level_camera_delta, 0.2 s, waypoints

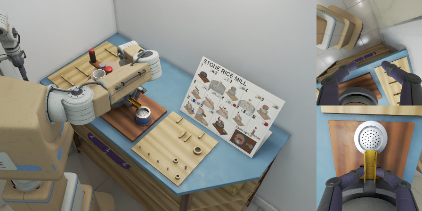R -118 1124 974, 1 100 0, -67 1 -74, 17, tips 0 -16 144, 0 18 144. L -590 975 988, 0 100 0, -45 0 89, 50, tips 0 34 146, 0 -33 147. Base. Camera 1229, 0 77 64, 100 0 0

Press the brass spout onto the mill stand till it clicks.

R499507500500500501485t500523489i500463481 L500500500499500500501t500500500i500500500 B500500500
